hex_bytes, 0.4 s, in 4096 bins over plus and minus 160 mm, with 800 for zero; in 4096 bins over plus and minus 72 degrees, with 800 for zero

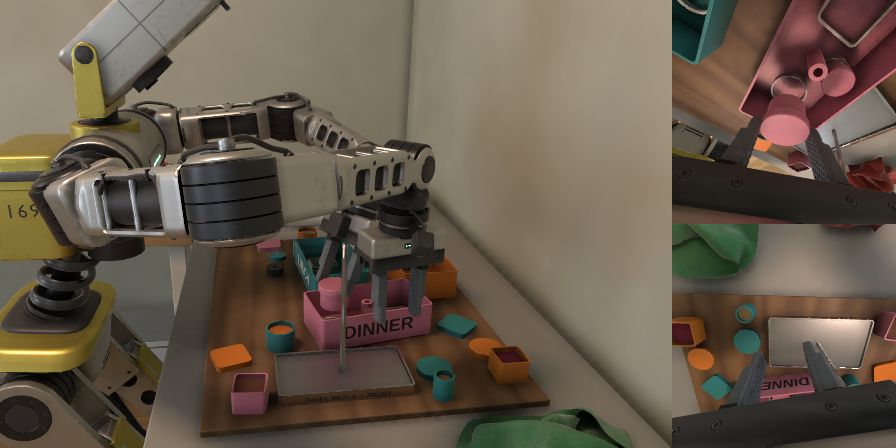R 93 386 726, 0 100 0, -92 0 -40, 45. L 4 417 880, -31 92 -24, 62 0 -78, 54. Base. Camera 1310, 1 34 94, 100 -2 0

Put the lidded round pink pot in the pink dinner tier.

8008008008008008009658A58069767F17F77F998B800800800
